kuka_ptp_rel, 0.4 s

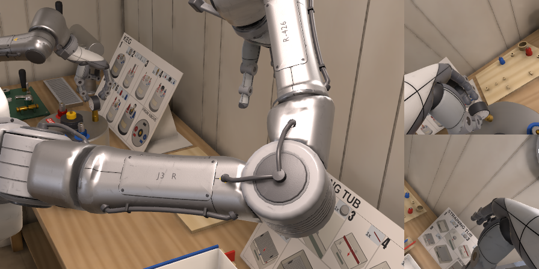R joints 62 86 -16 112 -93 99 -140, 499 -332 539, 0 0 -100, 100 0 0, 104, tips 9 -10 133, 25 112 135, 7 113 135, -11 113 131. L joints 33 69 -31 130 54 -75 46, 587 306 281, 0 0 -100, -97 24 0, 29, tips 15 -26 133, 26 -71 135, 6 -71 135, -11 -45 63. Torso joints 765. Base. Camera -288 -939 980, 63 61 -48, 70 -71 3

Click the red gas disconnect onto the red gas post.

R: PTP_REL {A1 0.03, A2 -0.08, A3 -0.08, A4 -0.13, A5 -0.07, A6 0.01, A7 -0.09}
L: PTP_REL {A1 8.52, A2 -5.13, A3 -3.22, A4 -3.48, A5 4.38, A6 -1.52, A7 -6.41}
L: GRIP(54.7)
L: SET_thumb({thumb_x -1.5, thumb_y 7.3, thumb_z -0.3})
L: SET_index({index_x 0.0, index_y -9.1, index_z 0.0})
L: SET_middle({middle_x 0.0, middle_y -9.1, middle_z 0.0})
L: SET_ring({ring_x 0.5, ring_y 0.5, ring_z 4.5})
